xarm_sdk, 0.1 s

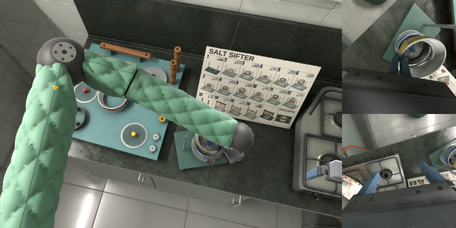R 548 -423 304, 0 0 -100, 0 100 0, 110. L 605 -118 154, 6 6 -100, 74 67 9, 5. Camera 333 3 1088, 37 9 -93, 24 -97 0
right.set_servo_cartesian([548.5, -423.1, 303.9, -179.9, -0.2, 180.0])
right.set_gripper_position(850)
left.set_servo_cartesian([605.3, -118.3, 153.8, 175.1, -0.3, 132.0])
left.set_gripper_position(41)

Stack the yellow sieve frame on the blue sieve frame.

right.set_servo_cartesian([547.9, -424.2, 303.9, -180.0, -0.2, 180.0])
left.set_servo_cartesian([605.0, -118.9, 146.4, 174.9, -0.2, 132.2])
left.set_gripper_position(0)
